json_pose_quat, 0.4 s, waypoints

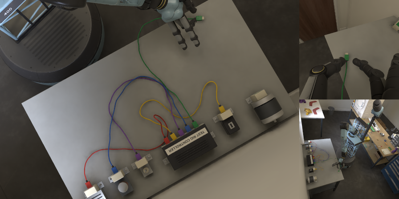R 627 432 65, 54 45 -71, 69 -72 7, 20, tips 0 -23 176, 30 124 157, 0 21 178, -30 125 157. Base. Camera 820 -11 1486, -6 6 -100, 72 70 0
{"arm": {"position": [0.627, 0.432, 0.065], "rotation": [0.112, -0.854, -0.355, -0.362], "gripper": 0.020, "thumb": [0.000, -0.023, 0.176], "index": [0.030, 0.124, 0.157], "middle": [0.000, 0.021, 0.178], "ring": [-0.030, 0.125, 0.157]}, "base": [0.000, 0.000, 0.000]}

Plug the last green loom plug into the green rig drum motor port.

{"arm": {"position": [0.632, 0.441, 0.022], "rotation": [0.127, -0.840, -0.391, -0.355], "index": [0.030, 0.125, 0.157]}}
